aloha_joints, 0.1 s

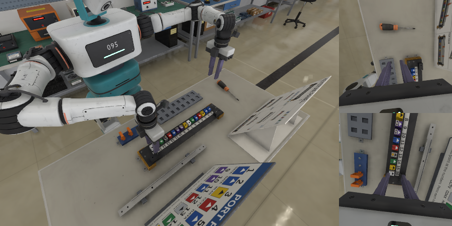R joints 101 25 -108 94 -81 76 -17, 470 -95 95, 0 0 -100, 99 -11 0, 42. L joints 106 73 -97 104 -83 97 -65, 420 392 182, 0 0 -100, 99 -12 0, 32. Torso joints 349. Base. Camera 750 -260 679, -47 45 -76, 70 71 -1
[1.849, 1.270, -1.687, 1.822, -1.455, 1.695, -1.133, 0.25, 1.759, 0.438, -1.881, 1.644, -1.416, 1.332, -0.295, 0.33, 0.349, 0.000, 0.000, 0.000]

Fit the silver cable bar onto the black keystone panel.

[1.848, 1.269, -1.687, 1.821, -1.455, 1.695, -1.133, 0.25, 1.738, 0.400, -1.861, 1.449, -1.389, 1.369, -0.448, 0.33, 0.349, 0.000, 0.000, 0.000]
